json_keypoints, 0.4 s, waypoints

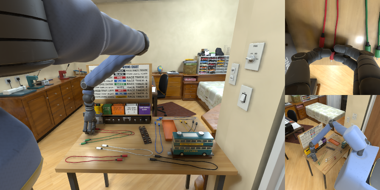R 734 -78 5, 1 7 -100, -99 11 0, 5, tips 0 -14 159, 15 13 160, -15 14 160. Base. Camera -122 -425 556, 95 -4 -31, -5 -100 -2
{"arm": {"points": [732.7, -86.1, 124.7, 746.6, -79.2, 5.0, 721.3, -76.3, 5.0], "thumb": [0.0, -14.4, 158.9], "index": [15.2, 13.0, 160.2], "middle": [-15.2, 14.0, 159.8]}, "base": [0.0, 0.0, 0.000]}

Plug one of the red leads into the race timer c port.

{"arm": {"points": [732.8, -86.1, 124.4, 743.9, -79.0, 4.7, 724.1, -76.7, 4.7], "thumb": [0.0, -11.2, 156.6], "index": [15.2, 9.8, 159.0], "middle": [-15.2, 11.0, 158.7]}}
